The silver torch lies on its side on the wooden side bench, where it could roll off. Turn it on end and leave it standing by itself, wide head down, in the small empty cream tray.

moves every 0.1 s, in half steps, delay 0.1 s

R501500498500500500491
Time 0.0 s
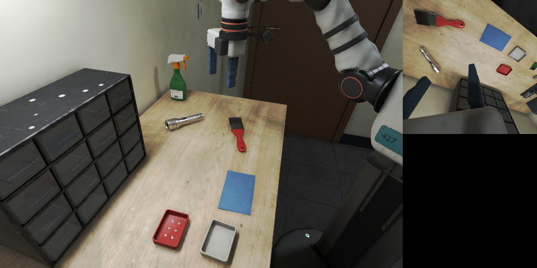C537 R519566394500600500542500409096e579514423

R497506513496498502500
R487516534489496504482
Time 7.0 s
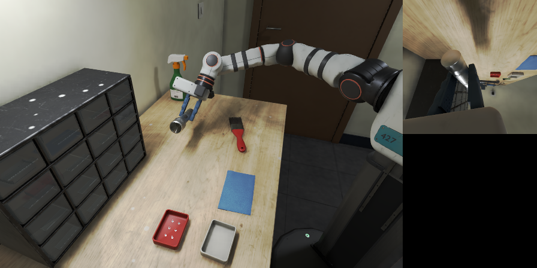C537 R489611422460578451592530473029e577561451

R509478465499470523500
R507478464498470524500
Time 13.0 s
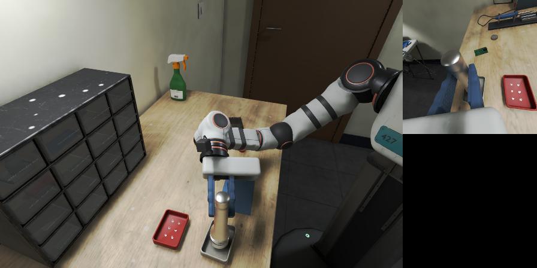C537 R505605319496539408400499504029e564609394

R503502500
hold
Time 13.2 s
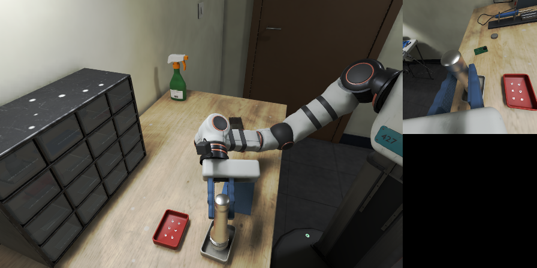C537 R506606319496539408400499504029e564610394

hold
R501498498500500500500
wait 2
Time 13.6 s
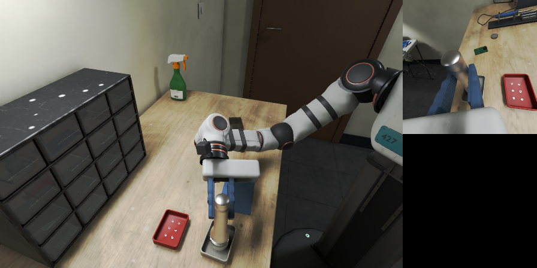C537 R505606319496539408400499504029e564610394

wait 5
R503498500500500500514
hold
hold
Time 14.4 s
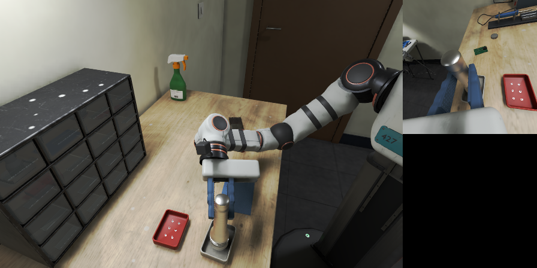C537 R505606319496539408400499504029e564610394

hold
R503500500500500500517
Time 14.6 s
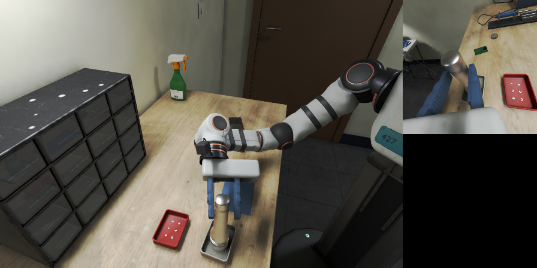C537 R505606319496539408400499504043e564610394

R498500506
R494496516502500501516
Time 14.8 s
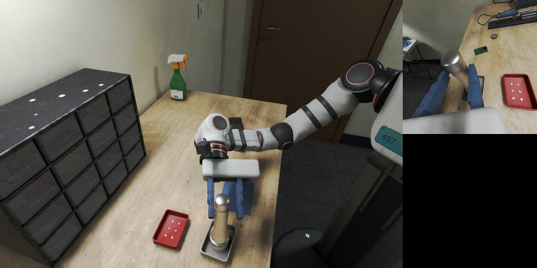C537 R505606320496539408400499504058e564610394

R495484530
R499474544
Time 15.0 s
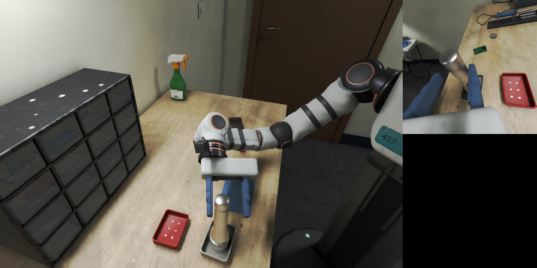C537 R504606321496539408400499504074e563609395

R500464555
R501456561
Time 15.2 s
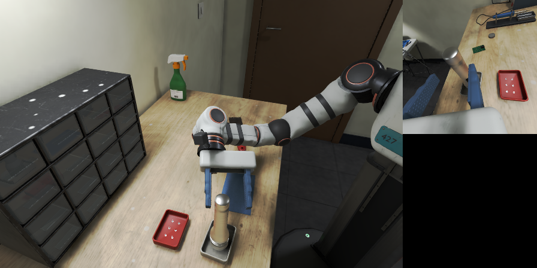C537 R504603326496540408400498504074e563608399

R503446558
R504442551
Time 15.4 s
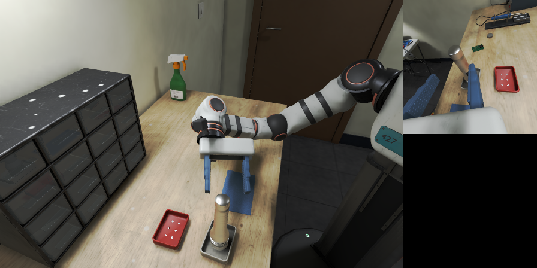C537 R504599333496540408400498504074e562606404

R503448537
R505458522
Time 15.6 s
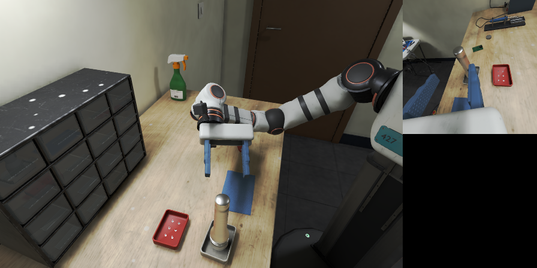C537 R504592339496540408400499504074e560603408

R503476508
hold
